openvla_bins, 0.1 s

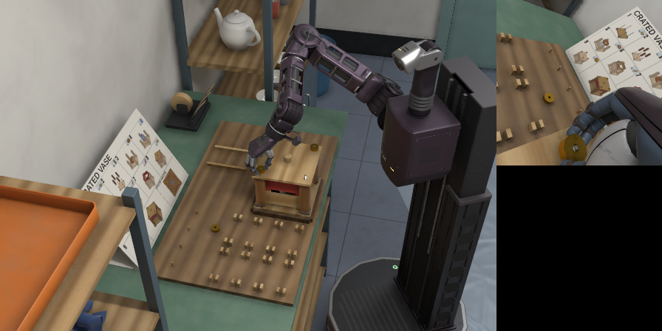R 38 9 1906, 5 74 67, -95 24 -20, 19, tips 12 24 104, 20 56 105, 5 56 105, -8 34 48, -18 34 43. Base. Camera 1468, -4 -74 -67

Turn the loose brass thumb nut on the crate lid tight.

128 128 128 129 158 155 13 128 128 128 128 128 128 128 128 128 128 128 128 128 128 128 128 128 128
